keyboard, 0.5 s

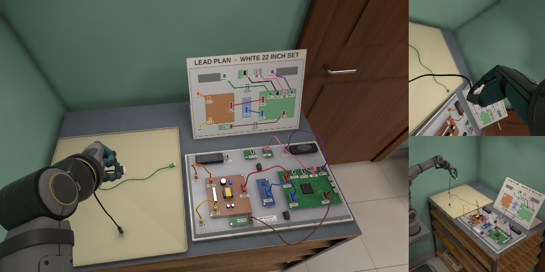R -182 440 236, 29 94 19, -31 -9 94, 6, tips 13 26 104, 13 51 105, 5 38 53. Base. Camera 1601, 0 81 59, 100 0 0

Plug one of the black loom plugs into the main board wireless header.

> f1 w1 x6
